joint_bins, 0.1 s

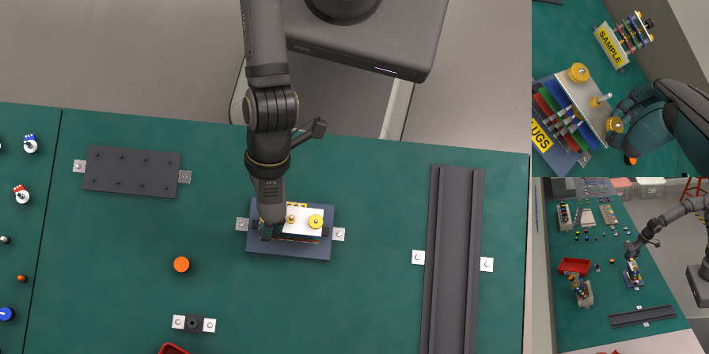R joints -97 -31 -89 114 -47 32 9, 509 -12 111, 7 -11 -99, 95 32 3, 15, tips 11 29 102, 18 56 104, 3 57 104. Torso joints 429. Base. Camera 703 50 1344, -20 -6 -98, -27 96 -1

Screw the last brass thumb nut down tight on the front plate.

117 144 116 128 130 129 152 2 128 128 129 128 128 128 128 128 128 128 128 128 128
